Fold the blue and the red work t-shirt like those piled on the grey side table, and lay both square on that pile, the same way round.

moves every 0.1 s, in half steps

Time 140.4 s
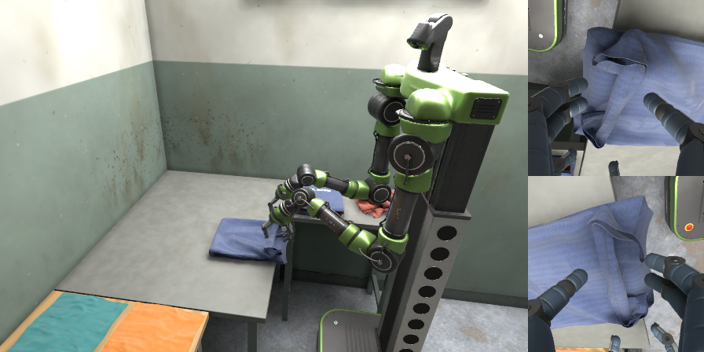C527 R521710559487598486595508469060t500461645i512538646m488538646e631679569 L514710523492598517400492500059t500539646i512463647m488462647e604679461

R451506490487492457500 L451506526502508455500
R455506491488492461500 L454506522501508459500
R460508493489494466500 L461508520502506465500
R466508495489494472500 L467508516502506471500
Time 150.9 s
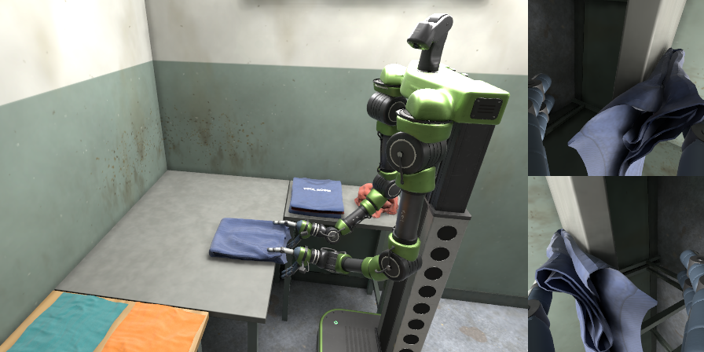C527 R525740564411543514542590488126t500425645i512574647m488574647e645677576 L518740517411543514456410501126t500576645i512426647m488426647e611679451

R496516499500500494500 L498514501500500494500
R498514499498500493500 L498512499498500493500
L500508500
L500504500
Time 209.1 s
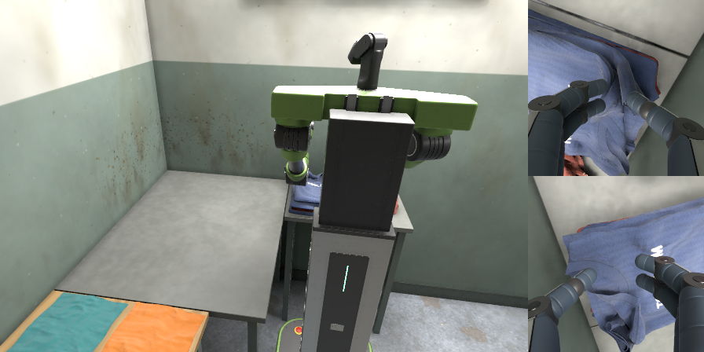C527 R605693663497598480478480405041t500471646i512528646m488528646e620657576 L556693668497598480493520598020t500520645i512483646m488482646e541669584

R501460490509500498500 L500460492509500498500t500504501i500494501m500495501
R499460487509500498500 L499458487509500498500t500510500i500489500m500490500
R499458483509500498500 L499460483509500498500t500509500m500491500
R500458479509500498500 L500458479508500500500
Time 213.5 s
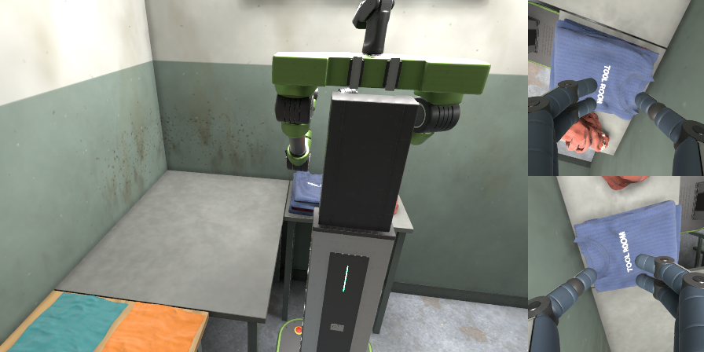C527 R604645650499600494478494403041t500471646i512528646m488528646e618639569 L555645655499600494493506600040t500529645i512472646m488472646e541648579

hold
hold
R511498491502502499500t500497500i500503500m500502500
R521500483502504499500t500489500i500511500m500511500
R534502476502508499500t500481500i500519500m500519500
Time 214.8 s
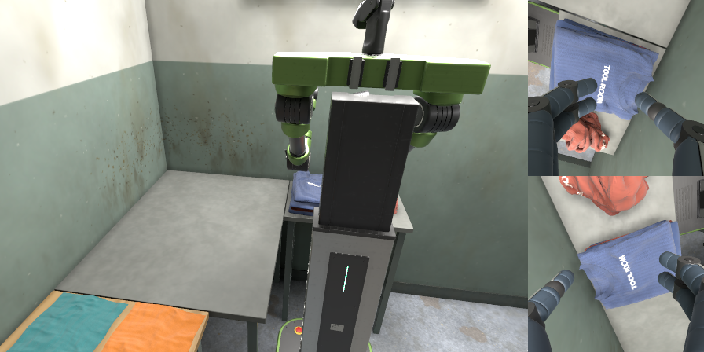C527 R622647638500600498463498407090t500446646i512553647m488552646e626649559 L555645655499600494493506600040t500529645i512472646m488472646e541648579

R580516446502522499500
R582518444502522499500
R582518444502524499500
R582520444502526501500
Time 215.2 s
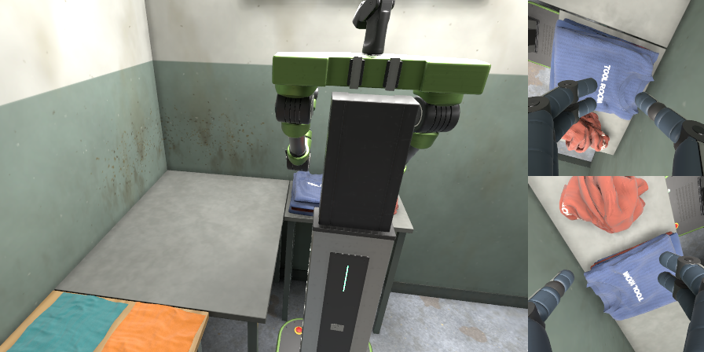C527 R634650630500600500452500412090t500446646i512553647m488552646e631654552 L555645654499600494493506600040t500529645i512472646m488472646e541648579

R582522444500526500500
R582522444500526500500
R582524444500526500500
R579526448500528500500
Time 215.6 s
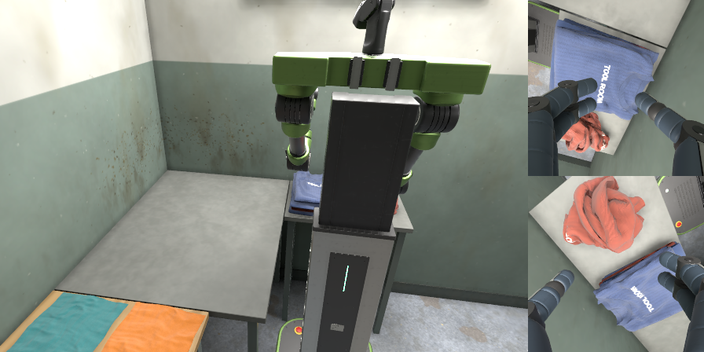C527 R647654621500600500441500420090t500446646i512553647m488552646e636658545 L555645654499600494493505600040t500529645i512472646m488472646e541648579

R577526449500528500500
R572528452499528498500
R569528455499526498500
R564526458501524498500
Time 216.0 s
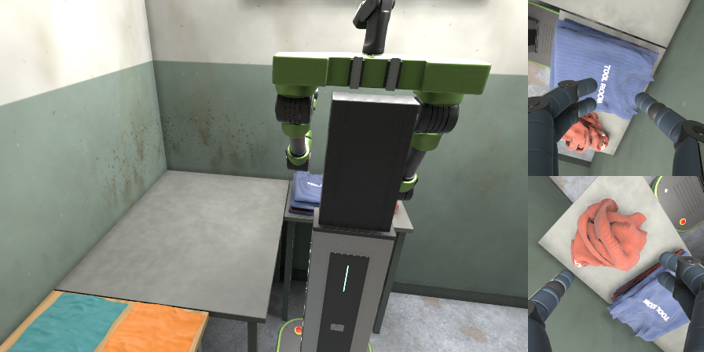C527 R659658614500600500429500429090t500446646i512553647m488552646e639660538 L555645654499600494493505600040t500529645i512472646m488472646e541648579

R559526461500524500500
R552524465500522500500
R547522467500520500500
R541518472500518500500
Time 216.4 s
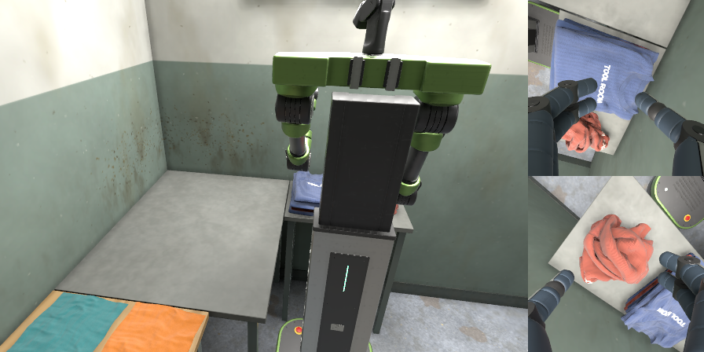C527 R667662608500600500421500439090t500446646i512553647m488552646e641662533 L555645654499600494493505600040t500529645i512472646m488472646e541648579

R534516476500514500500
R523510484501510498500
hold
hold
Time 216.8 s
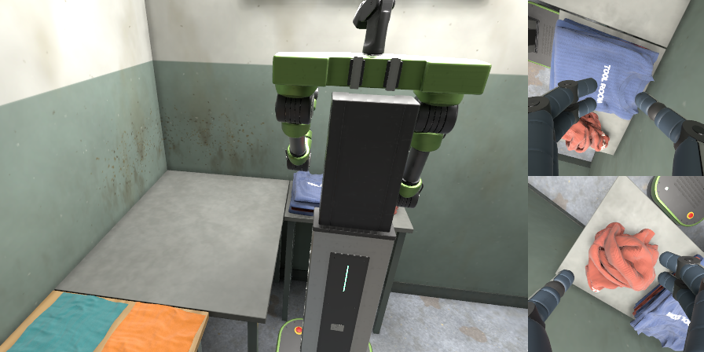C527 R672664606500600500417500444090t500446646i512553647m488552646e642663530 L555645654499600494493505600040t500529645i512472646m488472646e541648579

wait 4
R499500498
hold
R497500497
hold
hold
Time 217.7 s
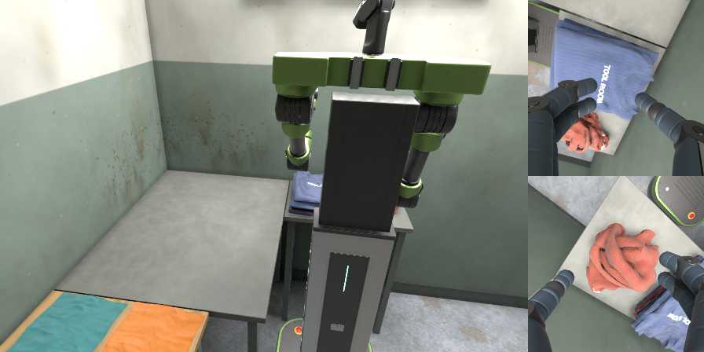C527 R672665606501600500417501444090t500446646i512553647m488552646e642663530 L555645654499600494493505600040t500529645i512472646m488472646e541648579

hold
R493510494502504501500t500503500i500496500m500495500
R486522490504508501500t500511500i500488500m500488500
R478534483504510499500t500511500i500488500m500488500
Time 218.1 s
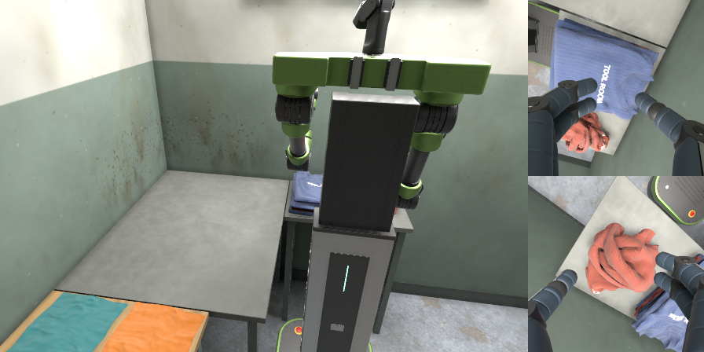C527 R671667605500600501416501446077t500452646i512546647m488546646e641663528 L555645655499600494493505600040t500529645i512472646m488472646e541648579

R474540480506512500500t500511500i500488500m500488500
R469548477508514500500t500511500i500495500m500495500
R467554476510516501500t500505500i500495500m500495500
R465558476511518499500t500505500i500495500m500495500
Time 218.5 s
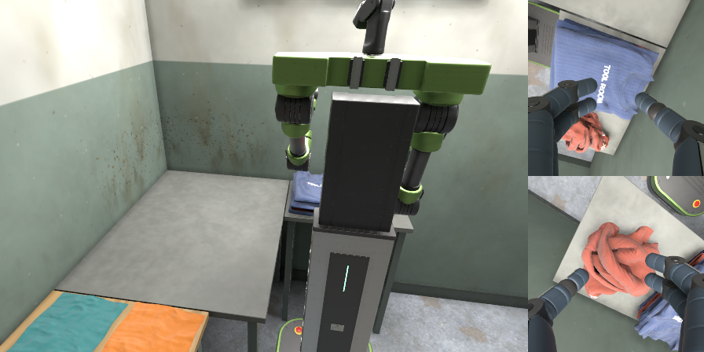C527 R666674602501600505412503452059t500462646i512538647m488537646e638665520 L555645654499600494493505600040t500529645i512472646m488472646e541648579

R463562475511518499500t500504499m500496500
R461566477511518499500t500514497i500489499m500489499
R459570476510520501500t500505499i500496500m500497500
R459572476510520501500t500498500i500501500m500501500
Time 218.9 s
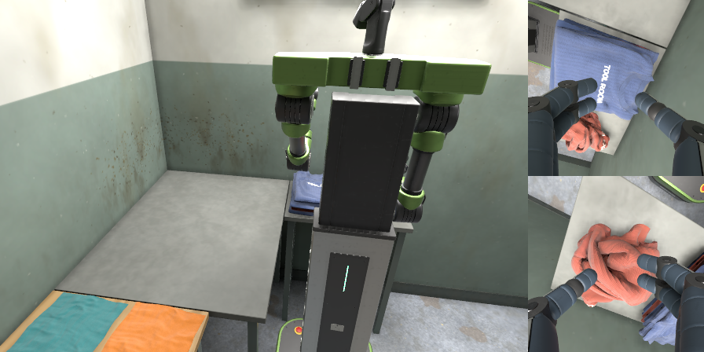C527 R660685599502599511408506462043t500471644i512530646m488530646e636667509 L555645654499600494493505600040t500529645i512472646m488472646e541647579

R461574475510520501500
R463576477510518501500t500495501
R465574478510516501500
R466574480510516503500
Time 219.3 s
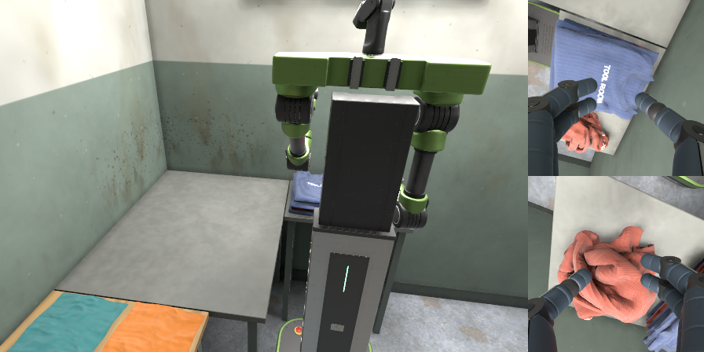C527 R654696596503599516404508472052t500465645i512534646m488534646e636667500 L555645654499600494493505600040t500529645i512472646m488472646e541647579

R469572483510514503500
R473572486508512502500
R478570490506510502500
R482566491
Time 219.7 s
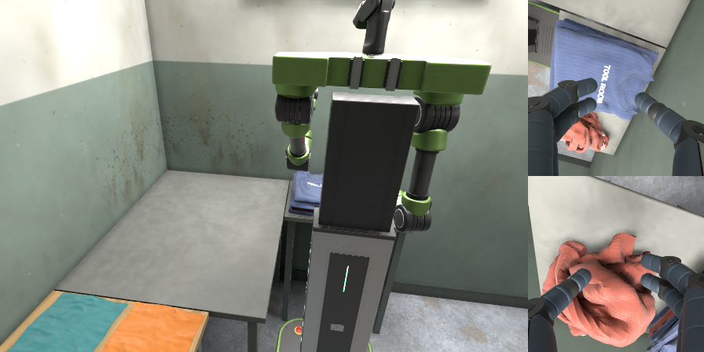C527 R650708594503598519403507478052t500465645i512534646m488534646e636666494 L555645654499600494493505600040t500529645i512472646m488472646e541647579

R485562494504504501500
R489558495
R492556498
R496552501
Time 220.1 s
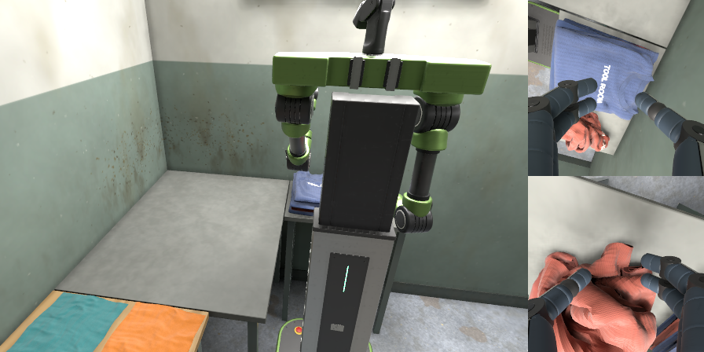C527 R649717594503598521402508480052t500465645i512534646m488534646e637666492 L555645654499600494493505600040t500529645i512472646m488472646e541647579

R497548503
R496544505
R496540505
R498536506
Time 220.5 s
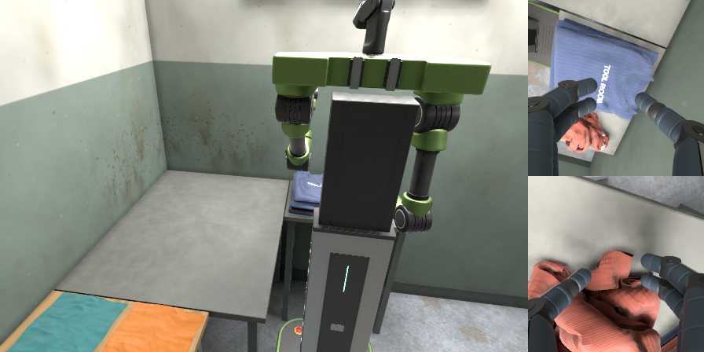C527 R648724595503598521402507480052t500465645i512534646m488534646e637666493 L555645654499600494493505600040t500529645i512472646m488472646e541647579

R498530506
R500526506
R500524508
R500520508
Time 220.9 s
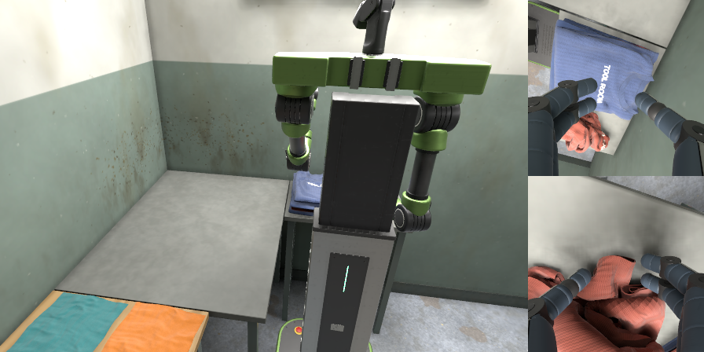C527 R648729596503598521402507480052t500465645i512534646m488534646e636666495 L555645654499600494493505600040t500529645i512472646m488472646e541647579

R500516506
R501510502
hold
hold
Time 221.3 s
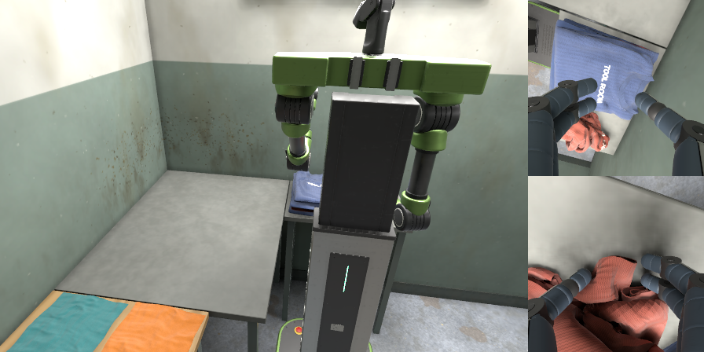C527 R648730597503598521402507480052t500465645i512534646m488534646e636666496 L555645654499600495493505600040t500529645i512472646m488472646e541647579

R500504500
Ri500500501
hold
Rt500504500i500496501m500496500
R501502498t500505500m500495500
Rt500505500i500495500
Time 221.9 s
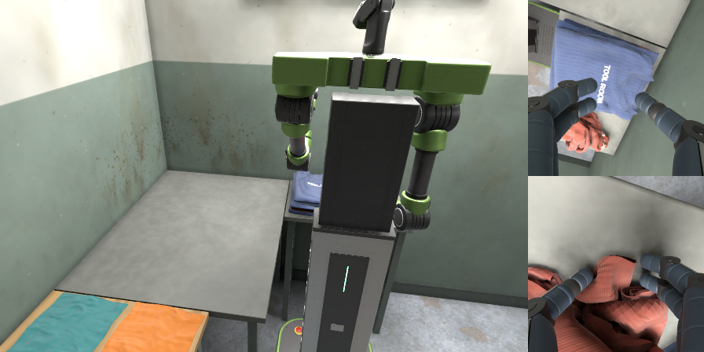C527 R648730597503598520402507480048t500467645i512533646m488531646e636667496 L555645654499600494493505600040t500529645i512472646m488472646e541647579

Rt500505500i500495500m500495500
R502500499t500505500i500495500m500495500
Rt500505500
Rt500505500i500496500m500496500
